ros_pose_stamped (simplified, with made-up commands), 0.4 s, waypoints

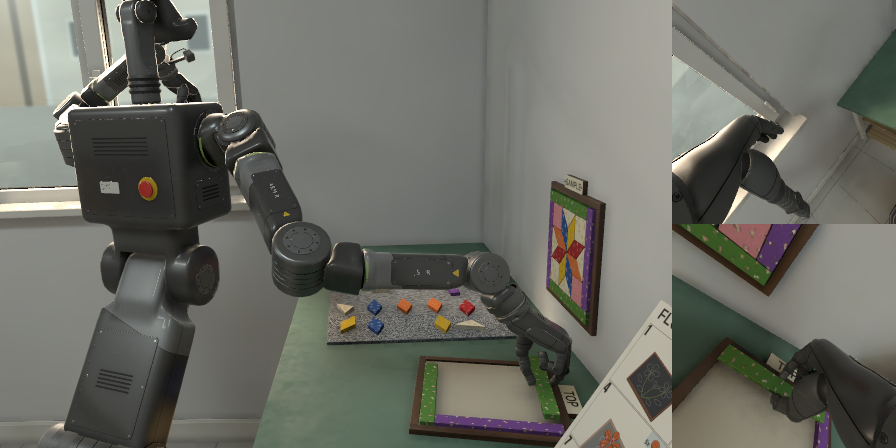R -17 -803 36, -1 0 -100, 19 -98 0, 11, tips 15 28 124, 16 64 125, 6 44 71, -10 40 63, -21 40 57. L 386 199 479, 0 0 -100, -100 0 0, 96, tips 15 12 123, 21 -106 124, 4 -106 125, -13 -107 122, -28 -104 102. Base. Camera -929 -822 527, 89 39 -23, 39 -92 -4
right_pose: {position: {x: -0.0170, y: -0.8032, z: 0.0360}, orientation: {x: 0.996, y: 0.093, z: -0.006, w: 0.001}}
right_gripper: {position: 0.0111}
right_thumb: {thumb_x: 0.0150, thumb_y: 0.0278, thumb_z: 0.1242}
right_index: {index_x: 0.0156, index_y: 0.0643, index_z: 0.1249}
right_middle: {middle_x: 0.0062, middle_y: 0.0437, middle_z: 0.0708}
right_ring: {ring_x: -0.0095, ring_y: 0.0405, ring_z: 0.0631}
right_little: {little_x: -0.0209, little_y: 0.0400, little_z: 0.0566}
left_pose: {position: {x: 0.3863, y: 0.1987, z: 0.4785}, orientation: {x: -0.707, y: 0.707, z: -0.001, w: 0.001}}
left_gripper: {position: 0.0960}
left_thumb: {thumb_x: 0.0150, thumb_y: 0.0120, thumb_z: 0.1231}
left_index: {index_x: 0.0211, index_y: -0.1057, index_z: 0.1242}
left_middle: {middle_x: 0.0040, middle_y: -0.1062, middle_z: 0.1253}
left_ring: {ring_x: -0.0125, ring_y: -0.1069, ring_z: 0.1215}
left_little: {little_x: -0.0281, little_y: -0.1044, little_z: 0.1022}
base: {forward: 0.0000, left: 0.0000, turn_left: 0.000}

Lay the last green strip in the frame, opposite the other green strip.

right_pose: {position: {x: -0.0169, y: -0.8031, z: 0.0296}, orientation: {x: 0.995, y: 0.098, z: 0.000, w: -0.002}}
right_gripper: {position: 0.0081}
right_thumb: {thumb_x: 0.0151, thumb_y: 0.0298, thumb_z: 0.1236}
right_index: {index_x: 0.0156, index_y: 0.0625, index_z: 0.1245}
right_middle: {middle_x: 0.0061, middle_y: 0.0436, middle_z: 0.0706}
right_ring: {ring_x: -0.0096, ring_y: 0.0405, ring_z: 0.0636}
right_little: {little_x: -0.0206, little_y: 0.0401, little_z: 0.0565}
left_pose: {position: {x: 0.3860, y: 0.1986, z: 0.4786}, orientation: {x: -0.707, y: 0.707, z: -0.002, w: 0.001}}
base: {forward: 0.0001, left: 0.0001, turn_left: 0.001}
